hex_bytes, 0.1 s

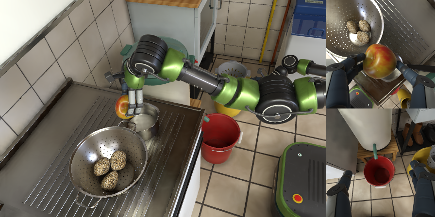R 358 1020 967, -69 69 24, 39 7 92, 126, tips 0 -75 146, 12 74 147, -12 74 147. L -168 595 539, -32 94 -13, -37 0 93, 64, tips 0 41 145, 12 -41 146, -12 -40 147. Camera 1627, -7 76 65, 100 9 0

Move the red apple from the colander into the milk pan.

80080080080080080000080080080080080080080080080078F86287E7EE7F07979D5800800800800800800800800800
